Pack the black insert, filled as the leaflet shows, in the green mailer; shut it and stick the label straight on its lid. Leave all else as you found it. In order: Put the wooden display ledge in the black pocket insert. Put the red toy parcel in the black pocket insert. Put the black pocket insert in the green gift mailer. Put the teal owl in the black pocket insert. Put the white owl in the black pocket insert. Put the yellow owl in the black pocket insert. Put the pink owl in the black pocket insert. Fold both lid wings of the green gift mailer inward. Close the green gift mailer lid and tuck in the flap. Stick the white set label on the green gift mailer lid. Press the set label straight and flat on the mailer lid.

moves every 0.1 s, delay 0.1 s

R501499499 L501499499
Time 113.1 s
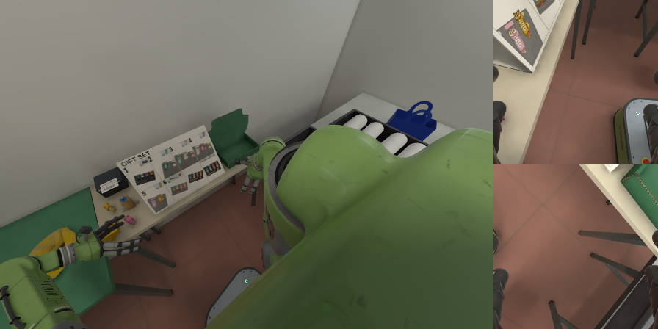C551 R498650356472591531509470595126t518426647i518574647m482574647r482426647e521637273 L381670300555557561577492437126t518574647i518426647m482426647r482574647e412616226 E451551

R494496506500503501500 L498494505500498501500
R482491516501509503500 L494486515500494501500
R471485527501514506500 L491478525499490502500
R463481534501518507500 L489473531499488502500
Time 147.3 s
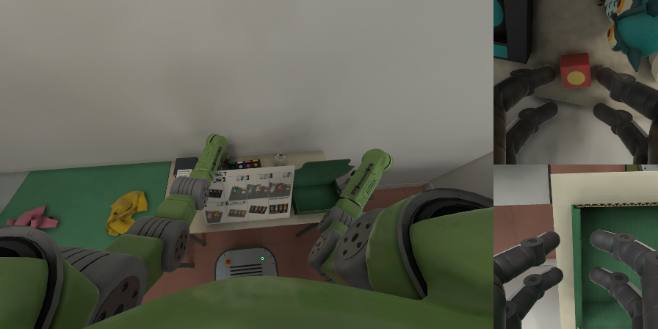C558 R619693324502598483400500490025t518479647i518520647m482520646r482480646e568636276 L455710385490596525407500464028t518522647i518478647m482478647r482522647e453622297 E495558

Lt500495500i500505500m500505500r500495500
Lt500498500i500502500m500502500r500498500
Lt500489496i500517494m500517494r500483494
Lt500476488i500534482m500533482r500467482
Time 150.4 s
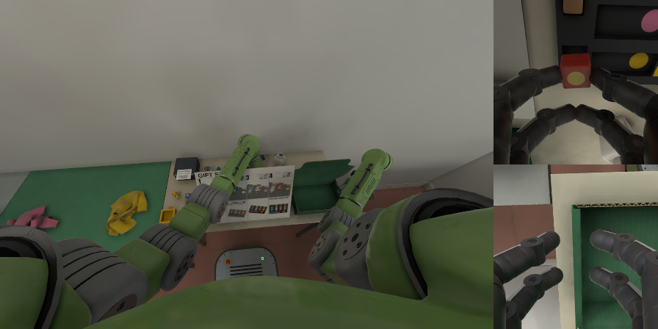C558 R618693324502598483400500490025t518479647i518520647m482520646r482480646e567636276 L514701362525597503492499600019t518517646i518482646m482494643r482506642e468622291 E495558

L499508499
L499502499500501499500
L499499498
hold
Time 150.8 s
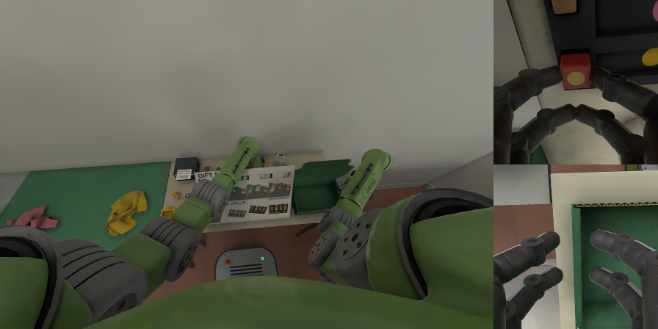C558 R618693324502598483400500490025t518479647i518520647m482520646r482480646e567636276 L514704362527596500497500600019t518517646i518482646m482494643r482506642e469621293 E495558

L499499499500499503500
L500500500499497510500
L501501500499496513500
L501501500499497509500
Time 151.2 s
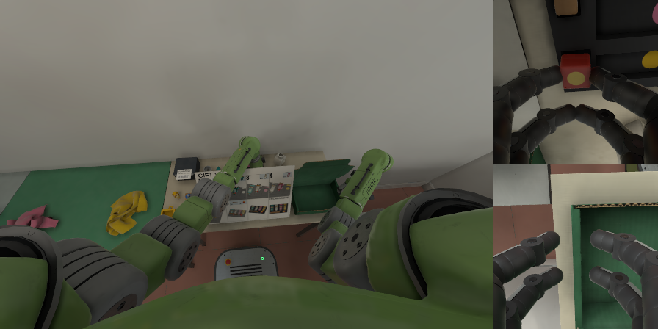C558 R619693324502598483400500491025t518479647i518520647m482520646r482480646e568636276 L514704362519598500495501600019t518517646i518482646m482494643r482506642e473618296 E495558

L500503498
L499502499
L498502498
L500500499
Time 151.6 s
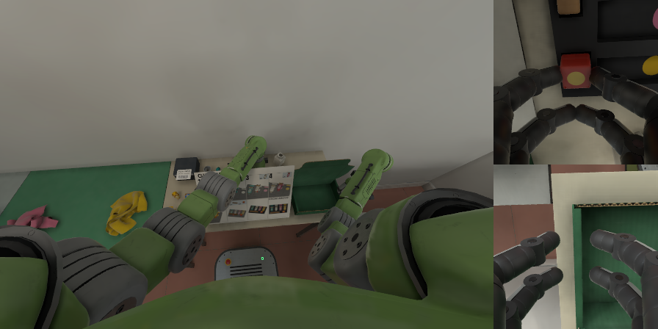C558 R618693324502598483400500490025t518479647i518520647m482520646r482480646e567636276 L514706362514599499493502600019t518517646i518482646m482494643r482506642e474616297 E495558

L502499499
L503499499
L502500499
L500502499
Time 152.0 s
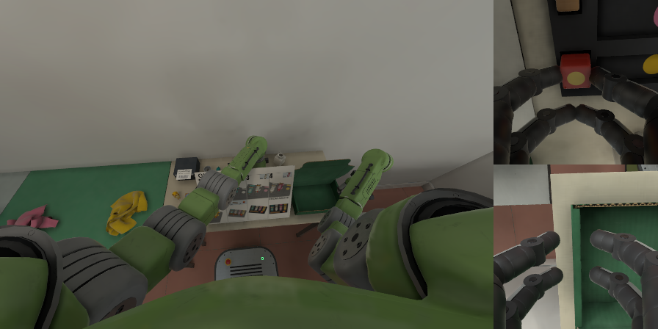C558 R618693324502598483400500490025t518479647i518520647m482520646r482480646e567636276 L515706362514599499493502600019t518517646i518482646m482494643r482506642e475615298 E495558

L498502498501500497500
L495501497502500490500
L494498497502500486500
hold
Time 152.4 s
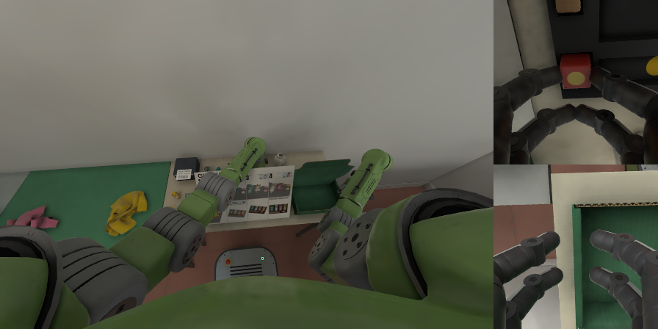C558 R618693324502598483400500490025t518479647i518520647m482520646r482480646e567636276 L515707362522598501493501600019t518517646i518482646m482494643r482506642e470621294 E495558

L498499499501500497500
hold
hold
hold
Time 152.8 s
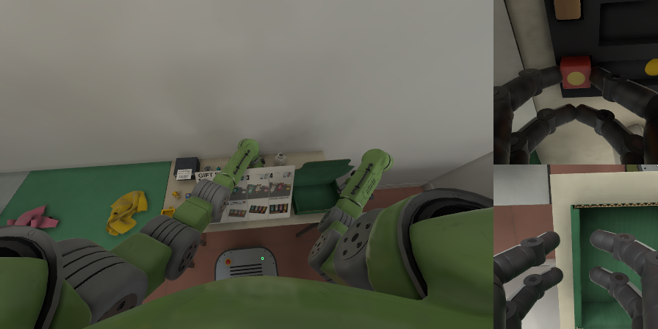C558 R619693324502598483400500491025t518479647i518520647m482520646r482480646e568636276 L515707362527596502493500600019t518517646i518482646m482494643r482506642e469622293 E495558

Lt500489496i500516494r500495498
Lt500495498i500507498m500502499r500498499
Lt500501500i500499500m500499500r500501500
Lt500501500r500501500
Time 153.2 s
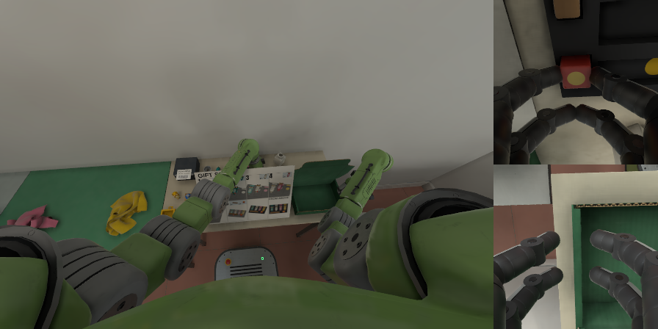C558 R618693324502598483400500490025t518479647i518520647m482520646r482480646e567636276 L515707362527596502493500600020t518518646i518482646m482494643r482507643e469622293 E495558

Lt500501500i500498500m500498500r500502500
Lt500502500i500498500m500498500r500502500
Lt500504500i500495500m500495501r500505501
Lt500509500i500490500m500485502r500514502
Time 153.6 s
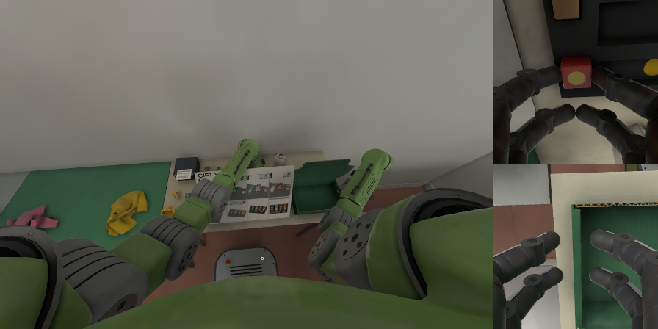C558 R618693324502598483400500490025t518479647i518520647m482520646r482480646e567636276 L515707362527596502493500600025t518521647i518480646m482492643r482509643e469622293 E495558

Lt500506500i500490500m500484503r500515503
Lt500503500i500496500m500487502r500513502
Lm500492502r500508502
hold
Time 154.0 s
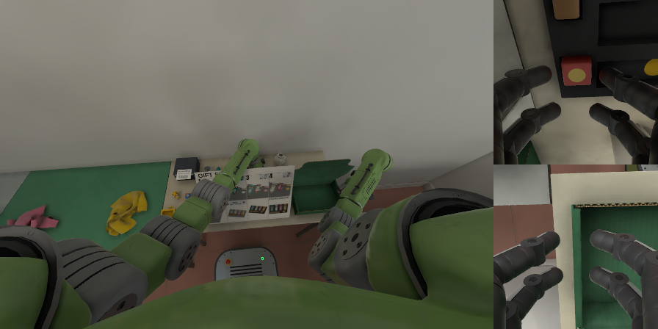C558 R618693324502598483400500490025t518479647i518520647m482520646r482480646e567636276 L515707362527596502493500600040t518527647i518471646m482476646r482524646e469622293 E495558

hold
hold
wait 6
L499493499
L499487499
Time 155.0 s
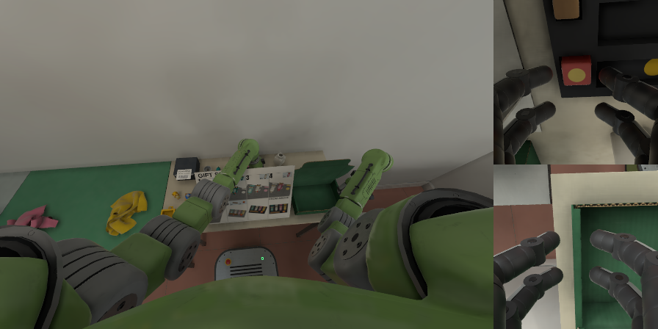C558 R618693324502598483400500490025t518479647i518520647m482520646r482480646e567636276 L515706362527596502493500600039t518527647i518472646m482474647r482526647e469622293 E495558

L498482498
L497483497
L498488498
hold
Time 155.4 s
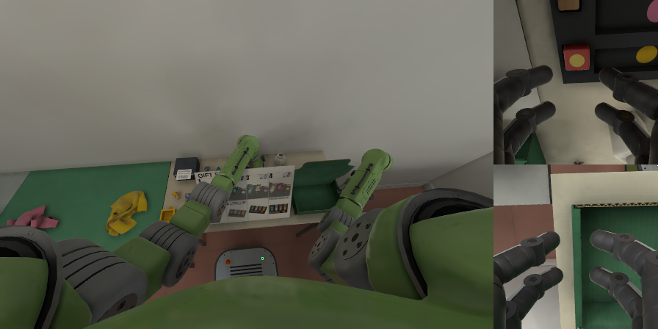C558 R618693324502598483400500490025t518479647i518520647m482520646r482480646e567636276 L514700362527596502493500600039t518527647i518472646m482474647r482526647e468622291 E495558

hold
hold
R499512499
R498523499 L499499499
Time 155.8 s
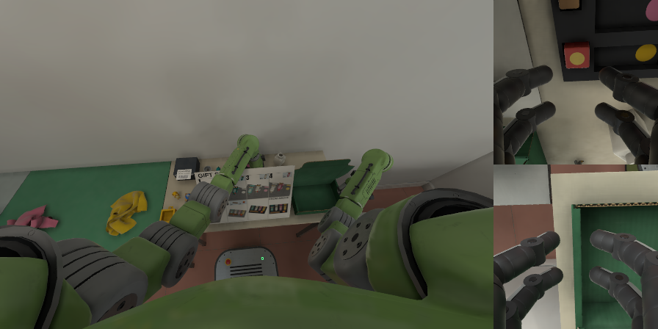C558 R618694324502598483400500491025t518479647i518520647m482520646r482480646e568636276 L514700362527596502493500600039t518527647i518472646m482474647r482526647e468622291 E495558

R498527499
R499522499
R499513499
R499503499
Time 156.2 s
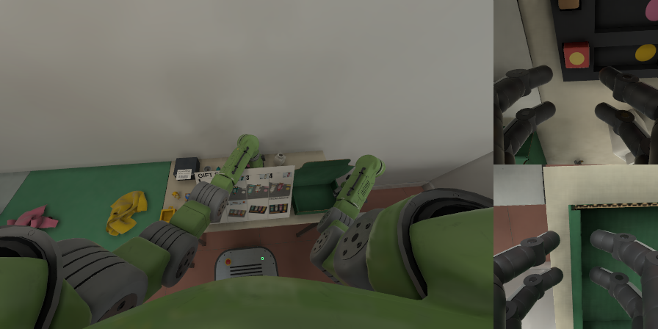C558 R618704324501598482400500491025t518479647i518520647m482520646r482480646e567637276 L514700362527596502493500600039t518527647i518472646m482474647r482526647e468622291 E495558

hold
hold
hold
hold
hold
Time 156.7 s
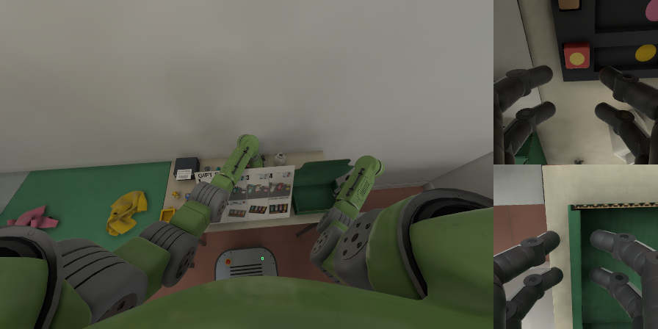C558 R618704324502598483400500490025t518479647i518520647m482520646r482480646e567638276 L514700362527596502493500600039t518527647i518472646m482474647r482526647e468622291 E495558

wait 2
Rt500505500i500495500m500496500r500504500
hold
Rt500505500i500495500m500496500
Rt500505500i500495500m500496500r500504500
Rt500505500i500495500m500496500r500504500
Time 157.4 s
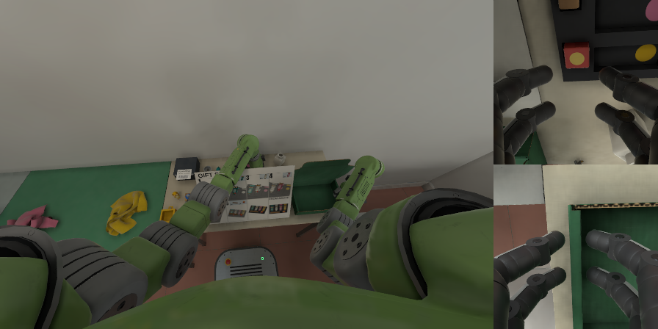C558 R618704324502598483400500490015t518485647i518516647m482516646r482483646e567638276 L514700362527596502493500600039t518527647i518472646m482474647r482526647e468622291 E495558

Rt500505500i500495500m500496500
Rt500505500i500495500m500496500r500504500
Rt500500499i500499500m500496501r500504501
Rt500500499m500500501r500504500
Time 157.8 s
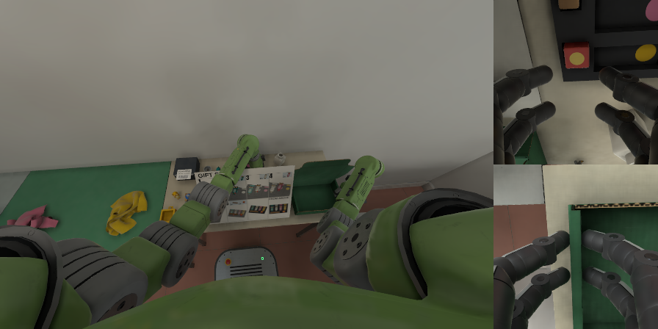C558 R618704324502598483400500490007t518489647i518512647m482513647r482488646e567638276 L514700362527596502493500600039t518527647i518472646m482474647r482526647e468622291 E495558

Ri500500499m500500499r500505500
Rt500508497i500489495m500490495r500508496
Rt500515494i500479490m500480490r500518491
Rt500519491i500472485m500473486r500525485
Ri500473486r500524487
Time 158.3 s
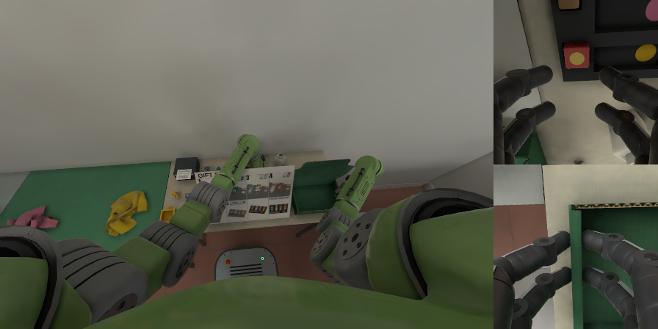C558 R618704324502598483400500491004t518491646i518511646m482511646r482491646e567638276 L514700362527596502493500600039t518527647i518472646m482474647r482526647e468622291 E495558

hold
Rm500475487
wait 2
R502498491500507500500
R505498484500515500500
R505498481500519500500
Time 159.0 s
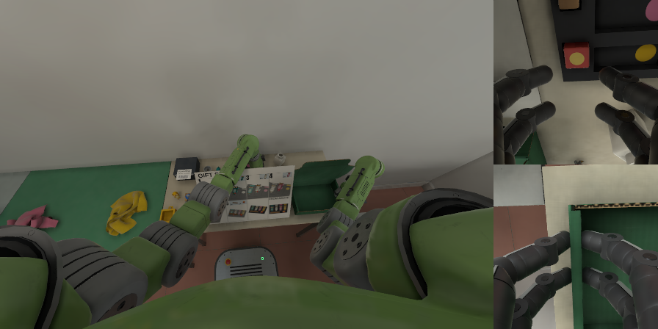C558 R619704322501598482400500497004t518491646i518510646m482511646r482491646e568638274 L514700362527596502493500600039t518527647i518472646m482474647r482526647e468622291 E495558

R503499482500520500500
R502499482500520500500
R501498483500520500500
R500499484500519500500
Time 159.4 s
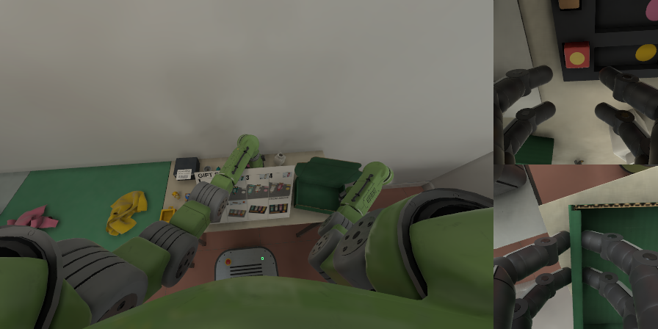C558 R620704315495598483403500525003t518491646i518510646m482510646r482491646e568638271 L514700362527596502493500600039t518527647i518472646m482474647r482526647e468622291 E495558

R499499486500518500500
R498500490500511500500
hold
R499499499500501500500
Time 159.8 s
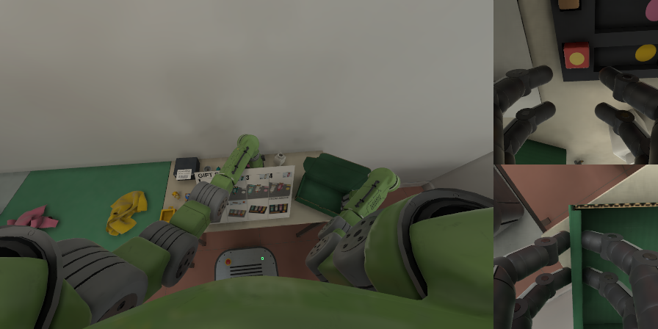C558 R620704310492598484410500544003t518491646i518510646m482510646r482491646e567638269 L514700362527596502493500600039t518527647i518472646m482474647r482526647e468622291 E495558

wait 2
Rt500514493i500480490m500481491r500518491
Rt500505498i500493497m500493497r500506497
Rt500499500i500501500m500501500r500499500
Rt500499500i500501500m500501500r500499500
Rt500498500i500501500m500501500r500499500
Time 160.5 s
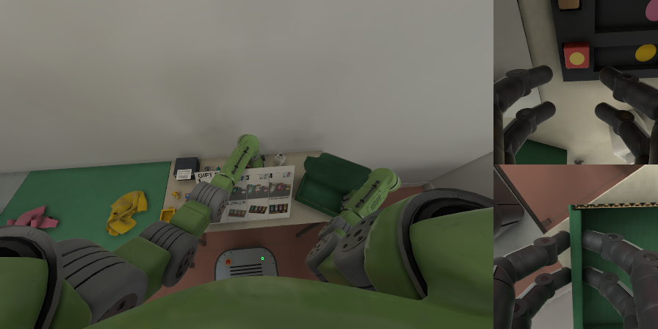C558 R620704311492598484411500545007t518489646i518512647m482513646r482489646e567638269 L514700362527596502493500600039t518527647i518472646m482474647r482526647e468622291 E495558

Rt500498500i500502500m500502500r500498500
Rt500494500i500505500m500505500r500494500
Rt500492500i500508500m500508500r500491500
Rt500493500
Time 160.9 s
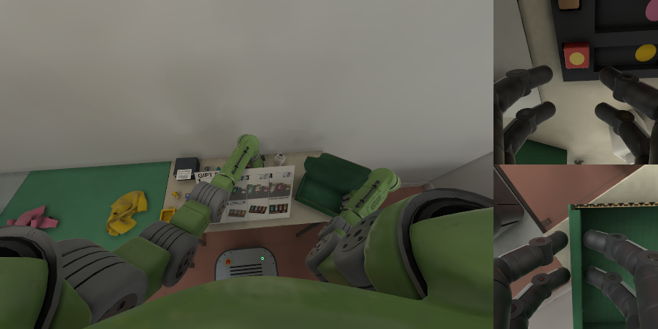C558 R620704311492598484411500545017t518483646i518517647m482517646r482484646e567638269 L514700362527596502493500600039t518527647i518472646m482474647r482526647e468622291 E495558

Rm500504500
hold
hold
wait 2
R499489499
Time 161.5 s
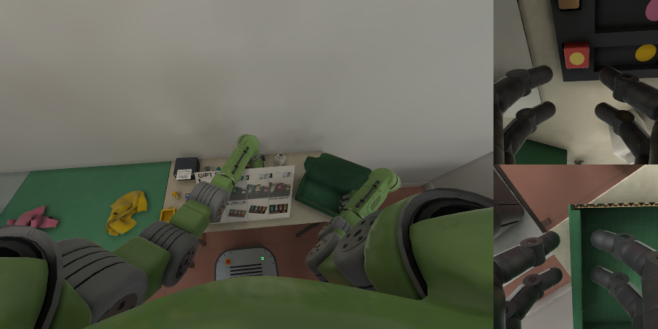C558 R620704311492598484411500545025t518479646i518521647m482521646r482479646e567638269 L514700362527596502493500600039t518527647i518472646m482474647r482526647e468622291 E495558

R499480499
R499475499
R499477499
R500485499
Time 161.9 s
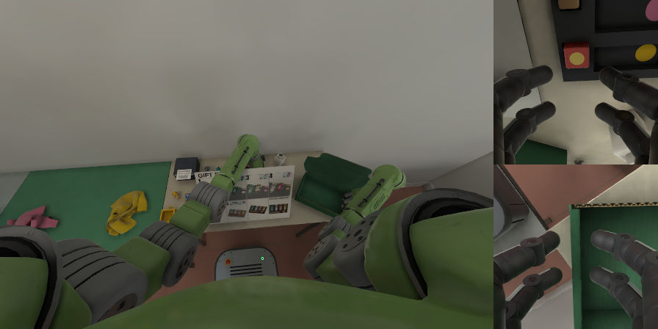C558 R620695311492598484411500545025t518479646i518521647m482521646r482479646e567636269 L514700362527596502493500600039t518527647i518472646m482474647r482526647e468622291 E495558

R500494499
hold
hold
R484496506500500499500t500494500i500506500m500506500r500494500 L494498499499500500500
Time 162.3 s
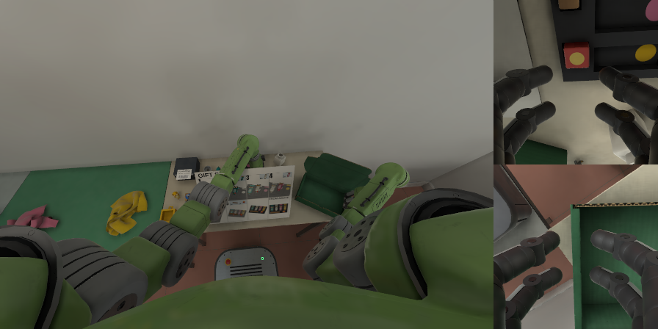C558 R620694311492598484411500545025t518479646i518521647m482521646r482479646e567636269 L514700362527596502493500600039t518527647i518472646m482474647r482526647e468622291 E495558

R468493513500500497500t500488500i500511500m500512500r500489500 L488496498
R456487518500501496500t500484500i500516500m500517500r500484500 L482495498499500501500
R452480521500503495500t500482500i500518500m500518500r500482500 L478494498498501502500
R452474523500504495500t500482500i500519500m500519500r500481500 L477493498
